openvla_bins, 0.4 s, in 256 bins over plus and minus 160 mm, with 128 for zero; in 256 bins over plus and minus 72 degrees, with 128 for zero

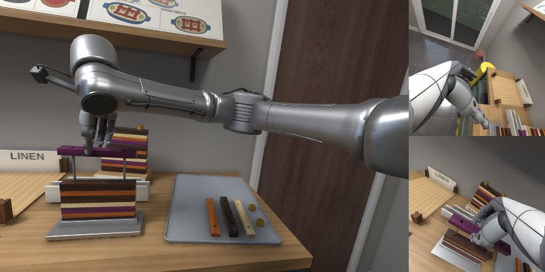R -285 30 490, -25 94 21, -21 -27 94, 19, tips 16 32 134, 25 68 135, 6 68 135, -11 67 131. L -370 -52 155, -18 39 90, 89 -33 31, 104, tips 9 10 133, 25 -112 135, 7 -113 135, -11 -113 131. Base. Camera 386, 9 -97 -21

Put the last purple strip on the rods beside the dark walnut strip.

129 135 129 128 129 128 9 128 127 128 128 128 128 128 128 128 128 128 128 128 128 128 128 128 128 255 128 128 128 128 128 128 128 128 128 128 128 128 128 128 128
